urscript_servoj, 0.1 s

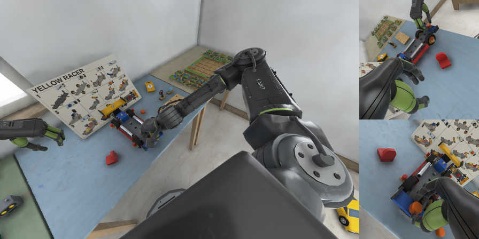R joints 94 43 -117 129 38 -54 76, 395 -79 85, 0 1 -100, 85 52 0, 26, tips 14 28 124, 23 68 125, 6 69 125, -10 43 56, -22 42 51. L joints 85 54 -82 80 119 -77 -66, 505 252 179, 0 1 -100, -2 100 1, 33, tips 16 -23 124, 24 -70 126, 6 -71 125, -10 -41 66, -21 -39 59. Torso joints 360. Base. Camera 87 -39 582, 53 -33 -78, -53 -85 0
servoj([1.6393, 0.7473, -2.0375, 2.2580, 0.6593, -0.9363, 1.3252]) # right
rq_move(186) # right
set_thumb([0.014, 0.028, 0.124]) # right
set_index([0.023, 0.068, 0.125]) # right
set_middle([0.006, 0.069, 0.125]) # right
set_ring([-0.010, 0.043, 0.056]) # right
set_little([-0.022, 0.042, 0.051]) # right
servoj([1.4817, 0.9388, -1.4384, 1.3932, 2.0848, -1.3373, -1.1567]) # left
rq_move(168) # left
set_thumb([0.016, -0.023, 0.124]) # left
set_index([0.024, -0.070, 0.126]) # left
set_middle([0.006, -0.071, 0.125]) # left
set_ring([-0.010, -0.041, 0.066]) # left
set_little([-0.021, -0.039, 0.059]) # left
set_torso([0.360])
set_base([0.000, 0.000, 0.0000])

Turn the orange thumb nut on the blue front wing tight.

servoj([1.6459, 0.7549, -2.0447, 2.2545, 0.6675, -0.9032, 1.2857]) # right
rq_move(195) # right
set_thumb([0.015, 0.029, 0.125]) # right
set_index([0.023, 0.064, 0.126]) # right
set_middle([0.006, 0.064, 0.125]) # right
set_ring([-0.010, 0.040, 0.066]) # right
set_little([-0.021, 0.039, 0.060]) # right
rq_move(169) # left
set_base([0.000, 0.000, -0.0002])
